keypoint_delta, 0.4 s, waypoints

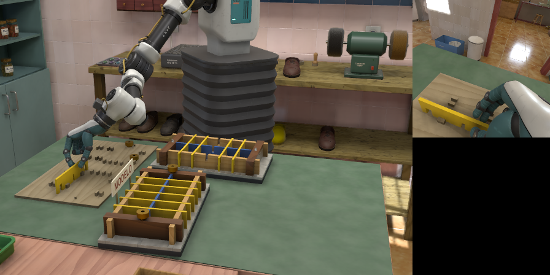R -383 586 1410, -11 90 -42, -97 0 25, 12, tips 15 33 124, 23 60 125, 6 60 125, -10 40 66, -21 39 60. Base. Camera 640, 0 34 94, 100 0 0

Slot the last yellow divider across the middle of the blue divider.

R500504500496500500504500498t500502500i500497500m500496500r500499499l500500500 B500501500
